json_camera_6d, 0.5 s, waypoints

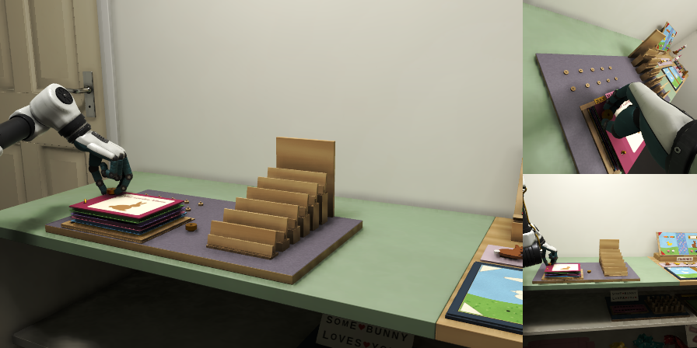R -341 33 1309, 1 97 23, 99 -4 12, 15, tips 14 33 124, 24 62 125, 6 62 124, -10 40 61, -21 40 56. Base. Camera 400, -1 -97 -23
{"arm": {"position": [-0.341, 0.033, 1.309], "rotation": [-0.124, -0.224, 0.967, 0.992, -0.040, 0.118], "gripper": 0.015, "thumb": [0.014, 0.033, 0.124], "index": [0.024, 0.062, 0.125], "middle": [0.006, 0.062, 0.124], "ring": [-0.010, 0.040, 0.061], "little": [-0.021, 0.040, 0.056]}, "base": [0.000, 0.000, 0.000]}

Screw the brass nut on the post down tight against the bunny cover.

{"arm": {"position": [-0.340, 0.033, 1.309], "rotation": [0.337, -0.218, 0.916, 0.941, 0.065, -0.331], "gripper": 0.000, "thumb": [0.018, 0.060, 0.112], "index": [0.022, 0.051, 0.121], "middle": [0.006, 0.049, 0.119], "ring": [-0.010, 0.041, 0.057], "little": [-0.021, 0.040, 0.052]}, "base": [0.000, 0.000, 0.000]}
